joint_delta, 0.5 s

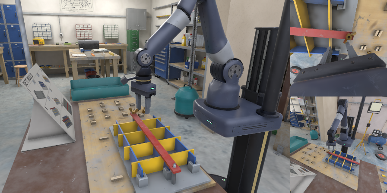R joints 1 33 101 0 45 153, 453 -8 107, 0 0 -100, 43 -90 0, 46. Torso joints 531. Base. Camera 664 752 434, -26 -91 -32, -96 28 1

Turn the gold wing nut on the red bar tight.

R484548413502540514499 B500500500
